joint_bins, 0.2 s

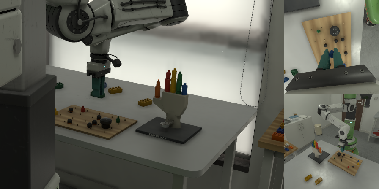R joints 47 95 -114 122 81 -67 4, 781 17 133, 0 0 -100, -95 31 0, 17. Torso joints 414. Base. Camera -857 -366 651, 95 12 -29, 15 -99 6

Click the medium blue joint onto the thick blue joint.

147 139 136 129 142 127 103 0 129 128 128 128
